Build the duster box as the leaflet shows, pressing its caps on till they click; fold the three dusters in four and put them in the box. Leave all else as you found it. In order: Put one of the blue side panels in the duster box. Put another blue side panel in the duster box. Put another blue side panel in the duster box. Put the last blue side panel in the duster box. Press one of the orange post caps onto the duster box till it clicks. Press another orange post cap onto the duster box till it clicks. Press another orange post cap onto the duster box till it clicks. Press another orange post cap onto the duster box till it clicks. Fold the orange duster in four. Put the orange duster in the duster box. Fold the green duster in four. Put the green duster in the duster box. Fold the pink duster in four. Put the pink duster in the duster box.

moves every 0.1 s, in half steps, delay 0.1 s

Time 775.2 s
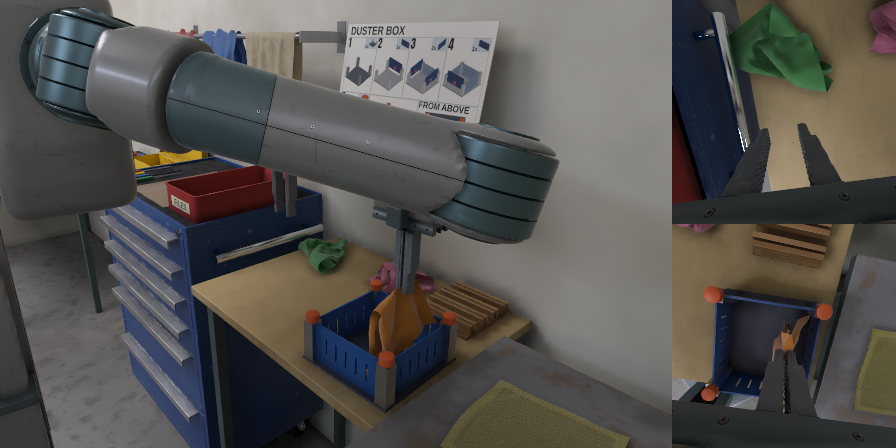C522 R532613445500600499570500429003e537538360 L467613547500600500567500426038e394530588

hold
hold
hold
hold
hold
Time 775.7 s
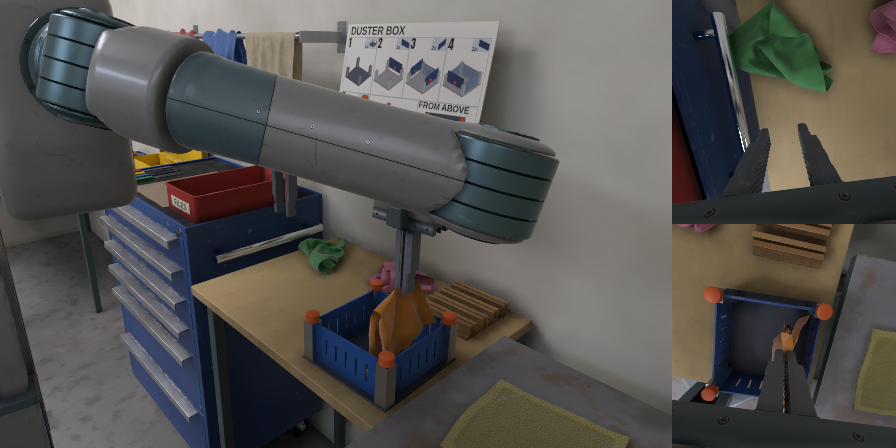C522 R532613445500600499570500429003e537538360 L467613547500600500567500426038e394530588

hold
hold
hold
hold
hold
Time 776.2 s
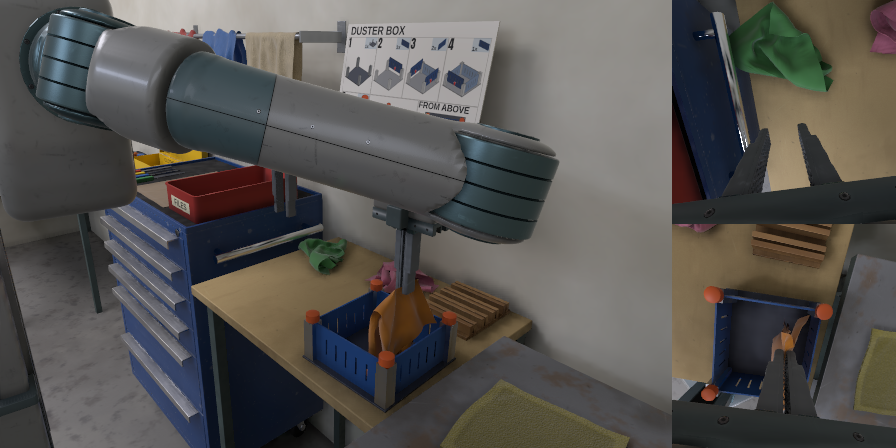C522 R532613445500600499570500429003e537538360 L467613547500600500567500426038e394530588

hold
hold
hold
hold
hold
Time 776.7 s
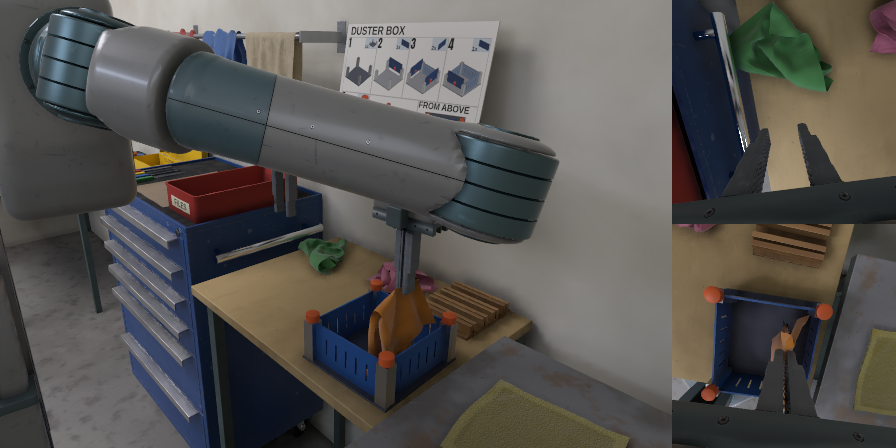C522 R532613445500600499570500429003e537538360 L467613547500600500567500426038e394530588

hold
hold
hold
hold
hold
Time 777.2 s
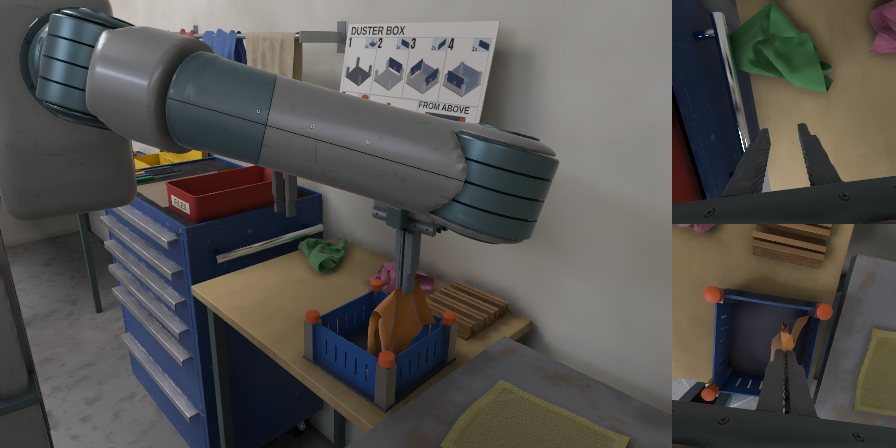C522 R532613445500600499570500429003e537538360 L467613547500600500567500426038e394530588

hold
R497492499502496499500 L496494498497498499500
R496484501502492499500 L497490495493494500500
R496470501500486500500 L495482493488488501500
R494458502500480500500e507474507 L493474490484482501500
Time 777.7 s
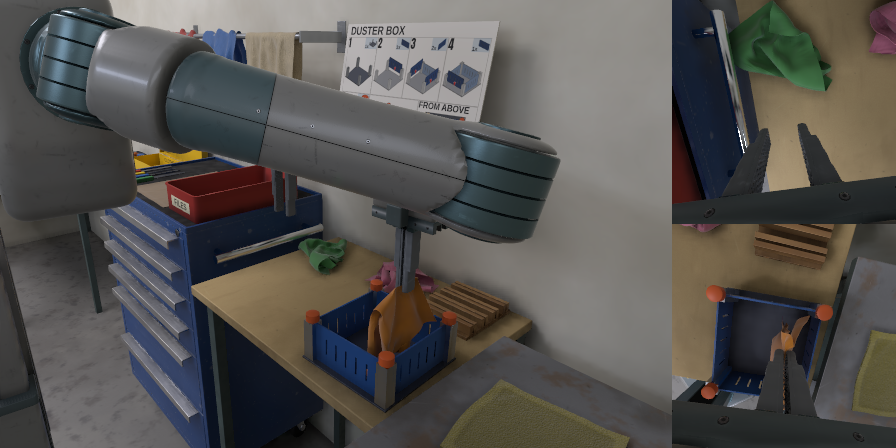C522 R532611445500600500572500431003e537537360 L467612547500600498569499427038e394529588

R494444502500474500500 L489468488478478503500
R492436503500468500500 L489462483472472502500
R491430501500466500500 L490458482471470503500
R491430504500464500500 L490456482471470503500
R491432504500464500500 L490456482471470503500
